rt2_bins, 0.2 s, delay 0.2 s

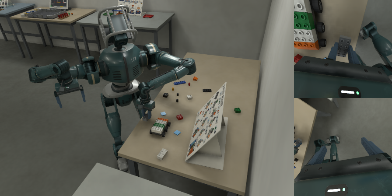R 370 -361 306, 0 0 -100, 0 -100 0, 110. L 342 47 47, 0 0 -100, -79 -61 0, 30. Base. Camera 1444 -289 996, -78 25 -58, 35 93 -7

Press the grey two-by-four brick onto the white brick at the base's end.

0 128 128 128 128 128 128 0 139 128 133 129 129 99 252 128 128 128
